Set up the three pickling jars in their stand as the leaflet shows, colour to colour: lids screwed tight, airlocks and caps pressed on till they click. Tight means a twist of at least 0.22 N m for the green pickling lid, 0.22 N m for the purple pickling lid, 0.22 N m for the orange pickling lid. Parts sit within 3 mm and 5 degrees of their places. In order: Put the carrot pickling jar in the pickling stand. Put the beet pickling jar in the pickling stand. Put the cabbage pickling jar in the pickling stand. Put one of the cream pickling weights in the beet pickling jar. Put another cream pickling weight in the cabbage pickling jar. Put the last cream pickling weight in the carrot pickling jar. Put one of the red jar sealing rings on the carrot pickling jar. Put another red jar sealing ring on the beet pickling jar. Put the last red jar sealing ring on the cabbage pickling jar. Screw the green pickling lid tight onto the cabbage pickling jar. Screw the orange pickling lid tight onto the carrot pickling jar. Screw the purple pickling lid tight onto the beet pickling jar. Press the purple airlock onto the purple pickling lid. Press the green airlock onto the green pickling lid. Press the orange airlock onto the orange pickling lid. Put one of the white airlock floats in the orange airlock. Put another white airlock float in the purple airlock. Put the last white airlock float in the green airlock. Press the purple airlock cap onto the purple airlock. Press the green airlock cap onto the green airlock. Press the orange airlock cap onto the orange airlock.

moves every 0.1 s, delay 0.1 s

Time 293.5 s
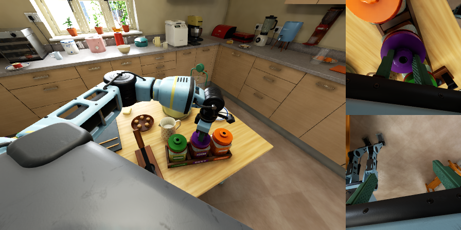C544 R632570230490597480590500456110e632526164 L538615326500600500452500412036e460551331 E526544

L500501501500522500500
L500501501500545500500
L500501501500553499500
L500501501500554499500
L500501501500555499500
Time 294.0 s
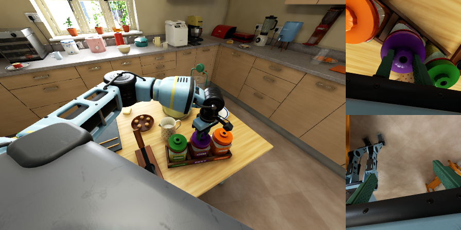C544 R632570230490597480590500456110e632526165 L538615326500600500410500457036e460551331 E526544

L501501501500554499500e501497501
L501501501500554499500
L501501501501554499500
L502501501500554498500
L502501501500554498500
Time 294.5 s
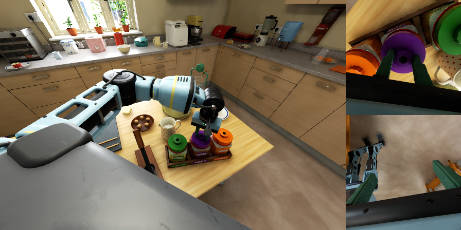C544 R631570229490597480590500456110e632526164 L537615326499600500416500554036e460550331 E526544

L502501501500555498500
L502501501500555498500e500497500
L503501501500554498500
L503501500499554499500
L502501500499555499500
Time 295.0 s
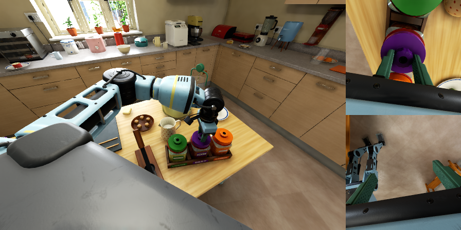C544 R632570229490597480590500456110e632526164 L538615326500600501501499600036e460549331 E526544

L502501499499555499500
L502501499499554499500
L502501499499555499500
L502501499499555499500e500498500
L501501498499554499500
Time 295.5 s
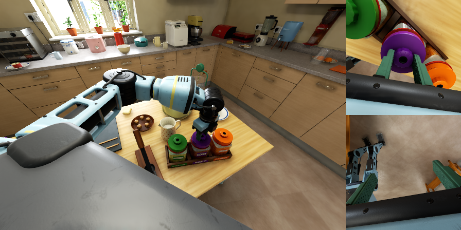C544 R632570229490597480590500456110e632526164 L538615326500600501586500552036e460550331 E526544

L501501498499555499500
L502501498499555499500
L501501498499555500500
L501501498500554499500
L501501498500554499500
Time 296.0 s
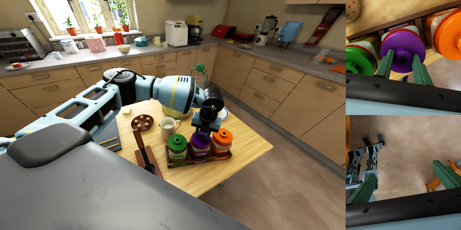C544 R632570229490597480590500456110e632526164 L538616326500600500589500454036e460549331 E526544

L501501498499555500500e501497500
L500501498499555500500
L500501499499551499500
L500501499499531499500
L499501499499511499500
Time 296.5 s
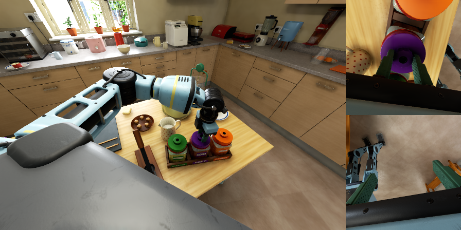C544 R631570229490597480590500456110e632526164 L538616326500600500514500401036e460549331 E526544

hold
L500501500499500500500
hold
hold
L500500500499499500511
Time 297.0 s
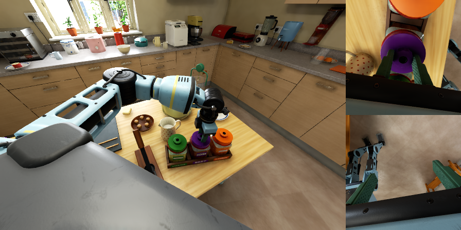C544 R631570229490597480590500456110e632526164 L538616326500600500510500400036e460549331 E526544

L500500500499498500500
L500498500500492500500
L500497500500483500500
L500498500500467500500
L500500500500453500500
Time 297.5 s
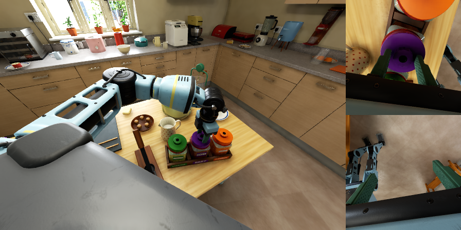C544 R631570229490597480590500456110e632526164 L538615326500600500529500404047e460549331 E526544

L500500500500447500500
L500500501500446500500e500498500
L500500500500446500500
L501500500500446500500
L500500500499445501500
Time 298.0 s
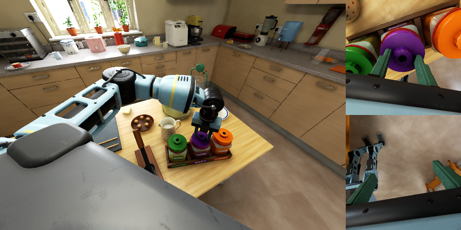C544 R631570229490597480590500456110e632526164 L538615326501600500596499472047e460548331 E526544

L500500500499445501500
L500500500500446500500
L500500500500446500500
L500500500500446500500
L500500500500446501500e501498500
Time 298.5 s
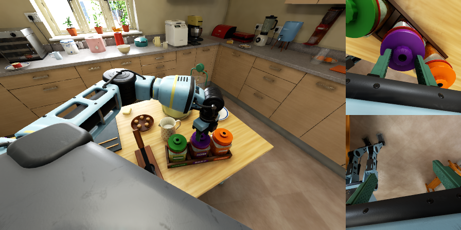C544 R631570229490597480590500456110e632526164 L538615326501600500574500567047e460550331 E526544

L500500500500446501500
L500500500500448500500
L500501500500460500500
L500502500500475500500
L500502500500488500500
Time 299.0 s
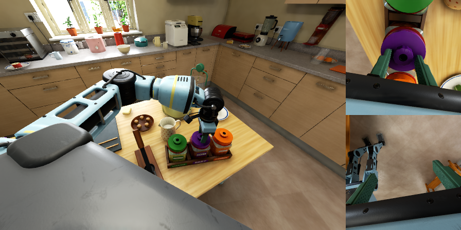C544 R631570229490597480590500456110e632526164 L538615326501600500496500600047e460550331 E526544

hold
hold
L500500499500501500481
hold
L500500500500500500500
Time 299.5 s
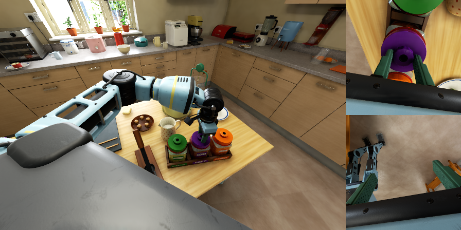C544 R631570229490597480590500456110e632526164 L538616326501600500490500600037e460550331 E526544

hold
L500500500500503500500
L500500500500519500500
L500500500500537500500
L500500500500545500500
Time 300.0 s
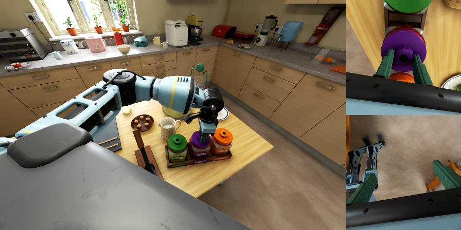C544 R631570229490597480590500456110e632526164 L538616326501600500509500600036e460550331 E526544

L500500501500546500500e501497499
L500500501500546499500
L500500501500546499500
L501500501500547499500
L501500501501546499500
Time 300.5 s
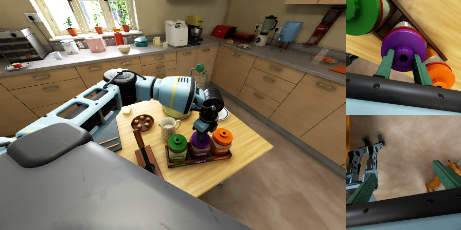C544 R632570230490597480590500456110e632526164 L538616326500600499582500557036e460550331 E526544

L501500501501546499500
L501500501500546499500
L501500502500546499500e500497500
L501500501500545498500
L502500501500537498500
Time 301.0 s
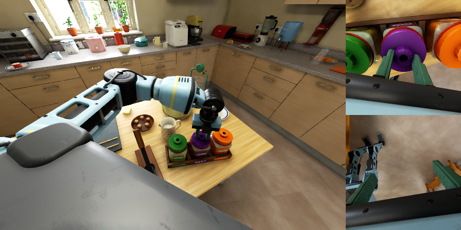C544 R632570230490597480590500456110e632526164 L538616326499600499597500474036e461550331 E526544

L502500501500529499500
L502500501500522498500
L502500501500517498500
L502500501500514498500
L502500500500512499500
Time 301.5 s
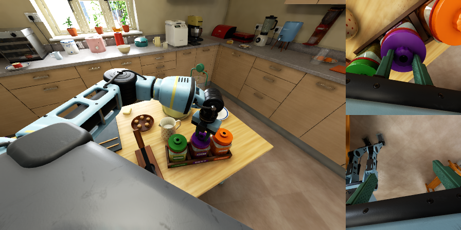C544 R632570230490597480590500456110e632526164 L538617326500600500576500435037e460550331 E526544

L502500500500508499500
hold
L501500499
hold
L501500499500501500512
L500500500
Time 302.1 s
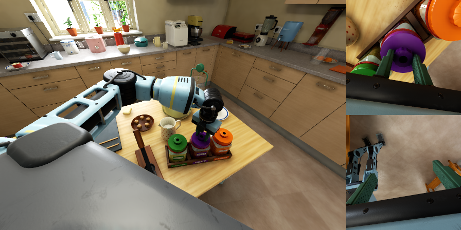C544 R632570230490597480590500456110e632526164 L538617326500600500570499429037e460550331 E526544

L500499500
L499494501
L499487501500500500511
L495482504500499500500
L489482508500497500500
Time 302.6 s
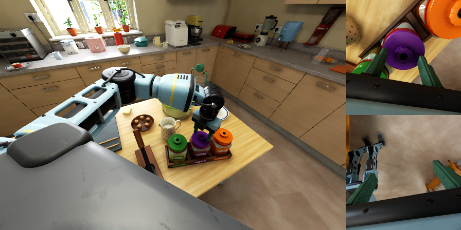C544 R632570230490597480590500456110e632526164 L538613327500600500570499429060e460548331 E526544

L478488516500493501500
L468496524500490500500
L460500530500488500500e462496503
L457500533500487500500
L456499533500487500500
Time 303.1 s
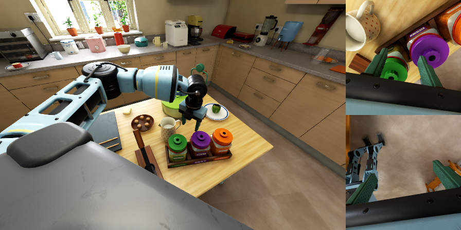C544 R632570230490597480590500456110e632526164 L522609339500600500581500441060e446545333 E526544

L456501533500487500500
L457501533500487501500
L456500533500486501500
L456500533500486500500
L457500533500487500500
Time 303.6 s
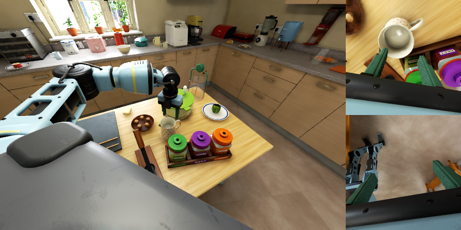C544 R632570230490597480590500456110e632526164 L499609357500600500593500463060e427545331 E526544

L456500533500487500500e477498494
L457500533500487500500e480497494
L457500532501487500500
L460500531501488500500
L465500526500489501500
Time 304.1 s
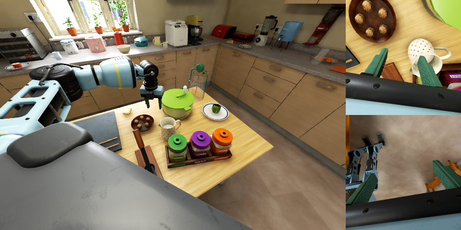C544 R632570229490597480590500456110e632526164 L475609375500600500599500487060e414545328 E526544

L472500521500491501500
L482500514500494500500
L489500508500497500500
L495500504
hold
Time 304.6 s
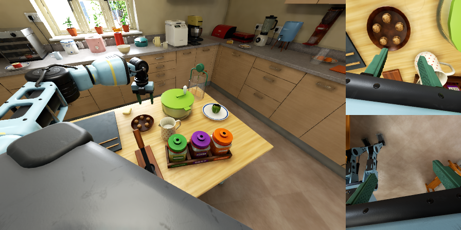C544 R632570229490597480590500456110e632526164 L464609384500600499600500499060e411546326 E526544

hold
L500500500
B498502500
B494506500
B489511500
B484515500
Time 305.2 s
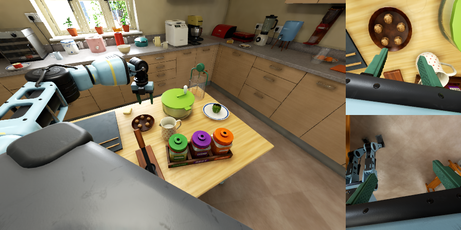C544 R631570230490597480590500456110e632526164 L464609384500600499600500499060e411546326 E526544

B480519500
B476523500
B473526500
B470529501
B467532501
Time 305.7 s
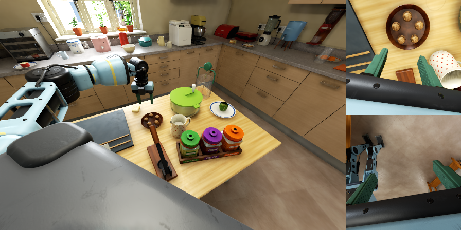C544 R632570230490597480590500456110e634526165 L464609384500600500600500499060e413546327 E526544

B465534500
B464535500
B462536500
B461538500
B461538500
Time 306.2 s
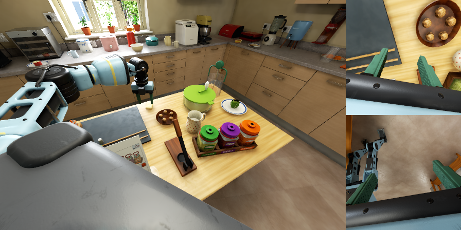C544 R632570229490597480590500456110e634526165 L464609384500600500600500499060e414546327 E526544

B461538501
B461537501
B463535500
B465533500
B468531500
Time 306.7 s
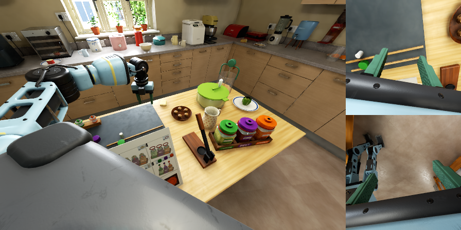C544 R632570229490597480590500456110e635526165 L464609384500600500600500499060e414546328 E526544

B471529500
B474526500
B477522500
B481518500
B485514500
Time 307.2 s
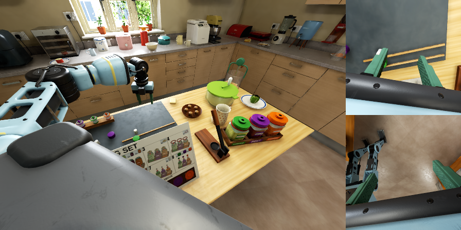C544 R632570229491597480590500456110e634526165 L464609384500600500600500499060e413546327 E526544

B490510500
B494506500
hold
hold
hold
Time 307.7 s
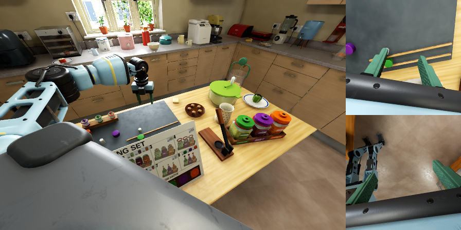C544 R632570229490597480590500456110e632526164 L464609384500600500600500499060e412546327 E526544

hold
hold
L493501499500498500500
L485503498500496500500
L472505497500493500500
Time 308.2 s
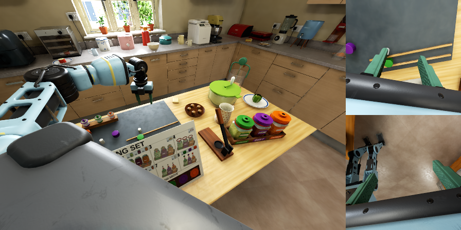C544 R632570229490597480590500456110e632526164 L462609384500600500600500501060e411546326 E526544

L461507496500491500500
L452509495500488500500
L448509494500487500500
L447509494500487500500
L447509494500487500500
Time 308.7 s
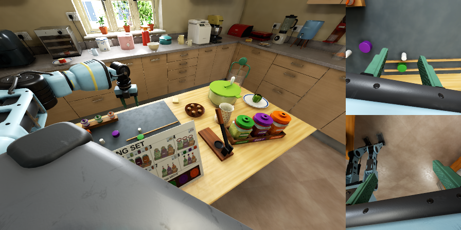C544 R632570229490597480590500456110e632526164 L439613382500600500598500521060e397548318 E526544

L446510494500486500500
L446510494500486500500
L446510493500487500500
L448509494500487500500
L446509494500487501500
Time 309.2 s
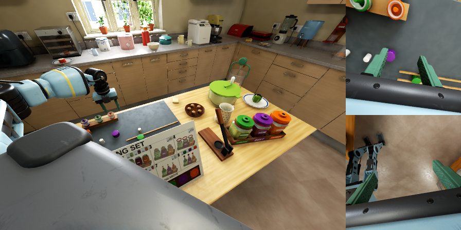C544 R632570229490597480590500456110e632526164 L409619379501600500589499545060e383549307 E526544

L447509495500487501500
L447509494500487500500
L447509494500487500500
L447509494500487500500
L451508495501487500500
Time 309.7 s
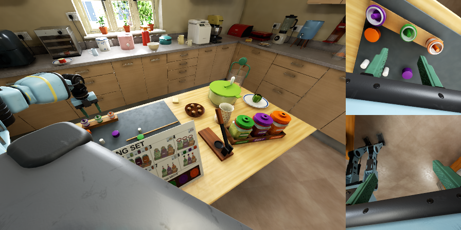C544 R632570230490597480590500456110e632526164 L380624376501600499576500565060e377550300 E526544

L458507496501489501500
L466505497500492501500
L477503498500495500500
L487502498500497500500
L494501499500498501500
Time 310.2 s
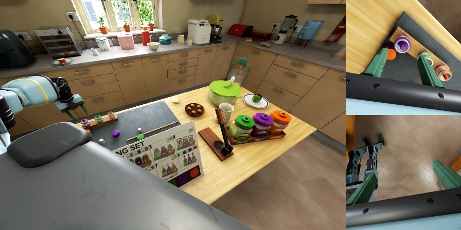C544 R632570229490597480590500456110e632526164 L362627374501600500564500577060e377551300 E526544

hold
hold
hold
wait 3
L501500501
hold
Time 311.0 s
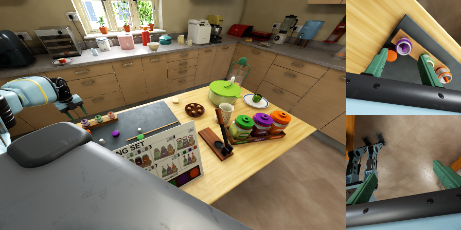C544 R632570229490597480590500456110e632526164 L361627374500600500563500577060e377552300 E526544

hold
hold
L499504500
L499510500
L500516501
L499519501
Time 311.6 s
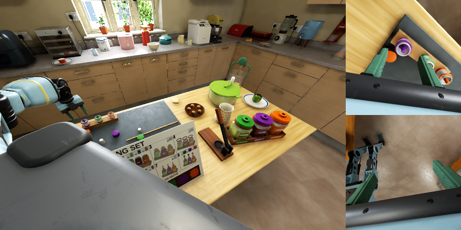C544 R632570230490597480590500456110e632526164 L361629374500600500563500577060e378552301 E526544

L500519501e507505507
L499518500e507503506
L500514501
L500510500
L500505500
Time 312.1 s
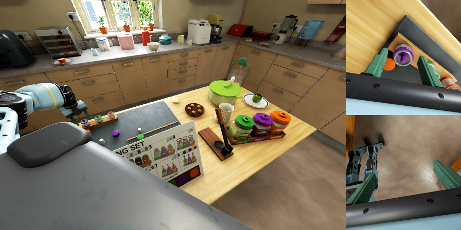C544 R632570230490597480590500456110e632526164 L361639374500600500563500577060e382555305 E526544

hold
hold
L500500500501500500469
hold
hold
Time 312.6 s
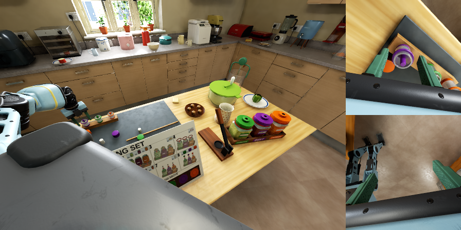C544 R632570230490597480590500456110e632526164 L361640374500600500563500577050e382556305 E526544

hold
hold
hold
L500495500
L500489500
L500480499
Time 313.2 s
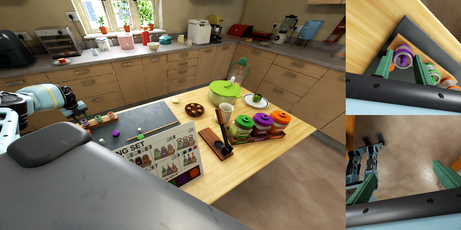C544 R632570230490597480590500456110e632526164 L361639374500600501563500577040e381555305 E526544

L500472499499500500500
L500466499
L501466499
L501470499
L501476500
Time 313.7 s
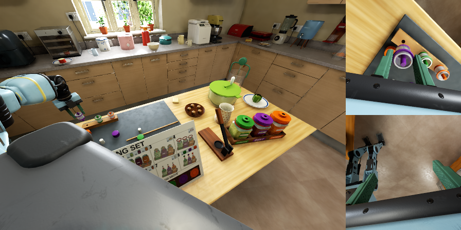C544 R632570230490597480590500456110e632526164 L361622374500600500563500577040e377550300 E526544

L500484500
L500491500
L500496500
hold
hold
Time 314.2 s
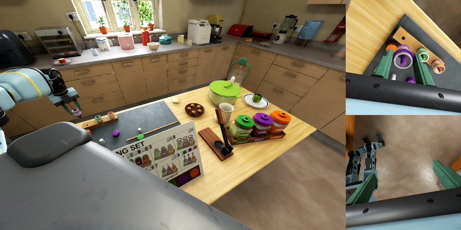C544 R632570230490597480590500456110e632526164 L361616374500600500563500577040e376548298 E526544

B501499500
B504496498
B511491496
B519485493
B527479490
B533474487
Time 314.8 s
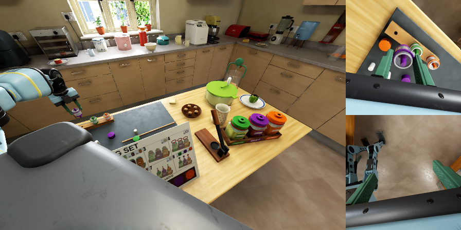C544 R632570230491598480590500456110e631526164 L361616374500600500563500577040e375549298 E526544

L502499501 B537470486
B541466484
B543465484
B543465483
B542465484
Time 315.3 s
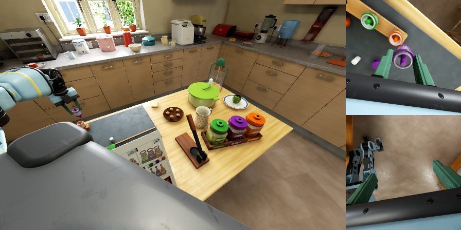C544 R632570230490597480590500456110e629526164 L361616374499600500563500577040e372548296 E526544

B540467484
B536471486
L499500499500500499500 B532475488
B525479490
B518485493
